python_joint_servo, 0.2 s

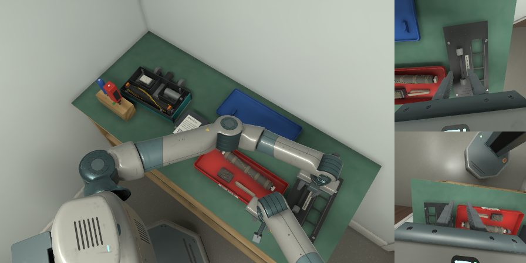R joints 105 21 -108 116 -83 73 -119, 504 -43 183, 0 0 -100, -50 86 0, 40. L joints 77 6 -77 57 73 -93 -94, 736 15 101, -1 0 -100, 60 -80 -1, 45. Torso joints 748. Base. Camera 299 -163 1297, 10 44 -89, 93 -35 -7
right.servo_j([1.833, 0.370, -1.889, 2.016, -1.447, 1.270, -2.078])
right.gripper.move(0.040)
left.servo_j([1.347, 0.100, -1.338, 0.996, 1.273, -1.628, -1.637])
left.gripper.move(0.045)
torso.move(0.748)
base.move(0.000, 0.000, 0.000)

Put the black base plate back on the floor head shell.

left.servo_j([1.317, 0.082, -1.349, 0.957, 1.246, -1.582, -1.664])
